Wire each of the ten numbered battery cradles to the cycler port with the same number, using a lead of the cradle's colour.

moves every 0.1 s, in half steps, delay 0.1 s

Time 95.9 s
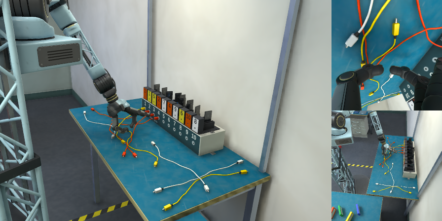C522 R451659580547588496569467564014t500480658i530625657m500517660r470624657e361497588

R497498480493504502500e526480505
R491502478492506504500e525486504
R490500483492506504500e528484503
R489500482492506504500
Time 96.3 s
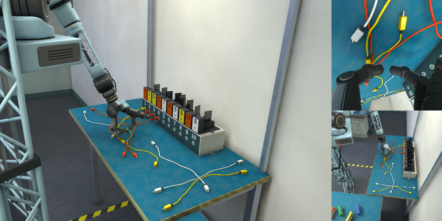C522 R450659575545589489572471563014t500480658i530625657m500517660r470624657e367494589

R487500480491504506500
R486502482492504507500
R485502486494504508500
R484502488494504508500e519488502
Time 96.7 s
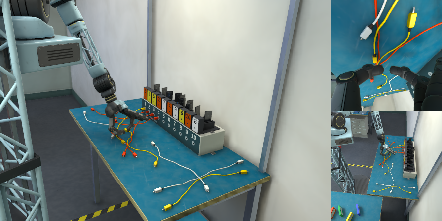C522 R447659572541590484575477562014t500480658i530625657m500517660r470624657e371492589

R486500489495504506500e514490501
R483502490495504506500e514492501
R483502492495504506500e514492501
R489502494498502506500e507494500
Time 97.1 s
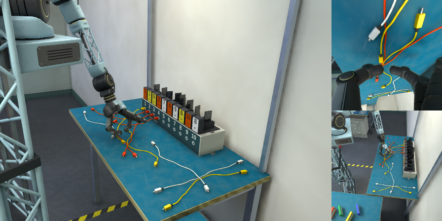C522 R444659570537591480577482561014t500480658i530625657m500517660r470624657e374489590

R491500496498502506500e507492500
R494500495e507494500
R495500496
R497500498499500502500
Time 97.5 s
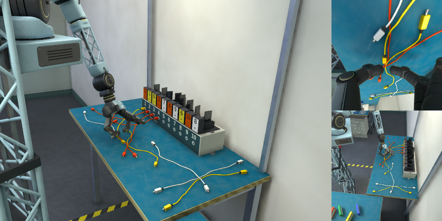C522 R442660569534592478579485560014t500480658i530625657m500517660r470624657e375489590

hold
hold
hold
R500510500495498494500
R499522502488494489500
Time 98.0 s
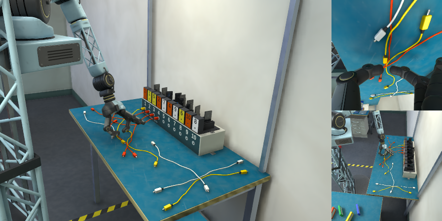C522 R442660569533592478579486560014t500480658i530625657m500517660r470624657e376488590

R493536502485492484500
R495542504485492484500
R499542502490494487500
R502534501t500502500m500498500
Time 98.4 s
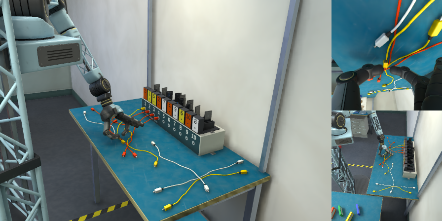C522 R441666569542586471575485565014t500480658i530625657m500517660r470624657e357504587

R500520500t500505500m500495500
R501508498
R500502500t500505500m500495500
Rt500499500m500499500
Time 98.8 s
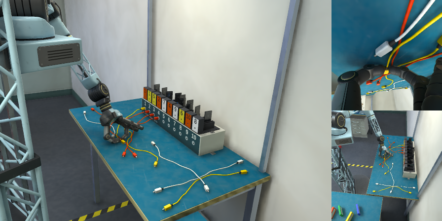C522 R441671569545584470573484566007t500484658i530625657m500514660r470624657e353511586

Rt500503498i500498502m500492496r500499501
Rt500507495i500494505m500485490r500495504
Rt500510493i500493506m500481487r500491507
Ri500492506r500492507
